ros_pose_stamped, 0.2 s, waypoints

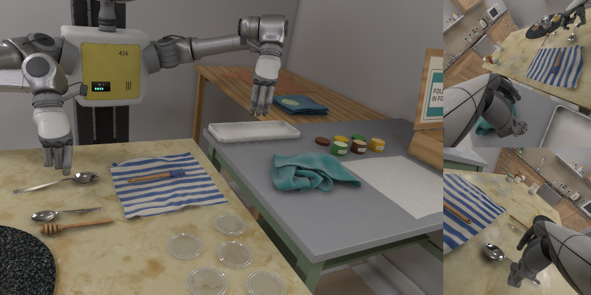R 654 -233 806, 0 0 -100, 100 1 0, 17, tips 16 27 122, 18 74 124, 7 47 80, -11 43 71. L 670 289 941, -7 5 -100, -81 57 8, 48, tips 13 -19 134, 25 -82 135, 7 -83 135, -11 -83 132. Base. Camera 1417 -285 1245, -76 48 -44, 48 87 13
right_pose: {position: {x: 0.6543, y: -0.2335, z: 0.8058}, orientation: {x: 0.704, y: 0.710, z: -0.001, w: 0.001}}
right_gripper: {position: 0.0171}
right_thumb: {thumb_x: 0.0158, thumb_y: 0.0272, thumb_z: 0.1225}
right_index: {index_x: 0.0175, index_y: 0.0742, index_z: 0.1240}
right_middle: {middle_x: 0.0069, middle_y: 0.0467, middle_z: 0.0799}
right_ring: {ring_x: -0.0106, ring_y: 0.0434, ring_z: 0.0711}
left_pose: {position: {x: 0.6705, y: 0.2893, z: 0.9407}, orientation: {x: 0.460, y: -0.887, z: -0.038, w: 0.019}}
left_gripper: {position: 0.0479}
left_thumb: {thumb_x: 0.0133, thumb_y: -0.0186, thumb_z: 0.1342}
left_index: {index_x: 0.0247, index_y: -0.0825, index_z: 0.1355}
left_middle: {middle_x: 0.0065, middle_y: -0.0829, middle_z: 0.1351}
left_ring: {ring_x: -0.0114, ring_y: -0.0835, ring_z: 0.1315}
base: {forward: 0.0000, left: 0.0000, turn_left: 0.000}

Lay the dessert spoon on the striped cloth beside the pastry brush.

right_pose: {position: {x: 0.6547, y: -0.2337, z: 0.7752}, orientation: {x: 0.699, y: 0.716, z: -0.001, w: 0.000}}
right_gripper: {position: 0.0043}
right_thumb: {thumb_x: 0.0174, thumb_y: 0.0359, thumb_z: 0.1225}
right_index: {index_x: 0.0188, index_y: 0.0641, index_z: 0.1242}
right_middle: {middle_x: 0.0069, middle_y: 0.0472, middle_z: 0.0794}
right_ring: {ring_x: -0.0105, ring_y: 0.0435, ring_z: 0.0711}
left_pose: {position: {x: 0.6713, y: 0.2893, z: 0.9399}, orientation: {x: 0.460, y: -0.887, z: -0.037, w: 0.020}}
left_gripper: {position: 0.0474}
left_thumb: {thumb_x: 0.0136, thumb_y: -0.0191, thumb_z: 0.1340}
left_index: {index_x: 0.0248, index_y: -0.0829, index_z: 0.1354}
left_middle: {middle_x: 0.0065, middle_y: -0.0829, middle_z: 0.1355}
left_ring: {ring_x: -0.0113, ring_y: -0.0836, ring_z: 0.1313}
base: {forward: 0.0004, left: -0.0001, turn_left: 0.000}
